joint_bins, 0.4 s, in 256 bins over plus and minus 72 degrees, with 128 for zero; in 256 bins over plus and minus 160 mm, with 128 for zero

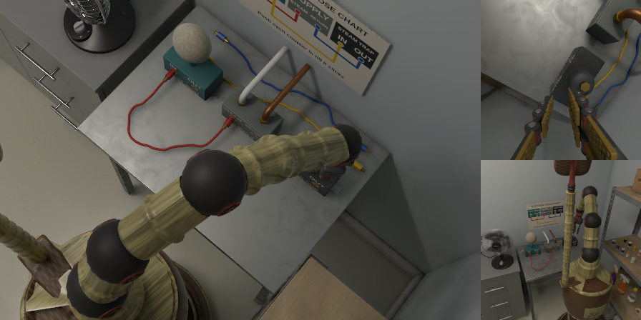R joints 13 20 28 87 6 41 31, 630 -121 1029, 8 5 -100, 75 65 9, 26. Torso joints 311. Camera 88 -275 2681, 23 18 -96, 73 -69 5

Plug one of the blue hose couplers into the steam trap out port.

125 154 117 98 126 139 172 51 128
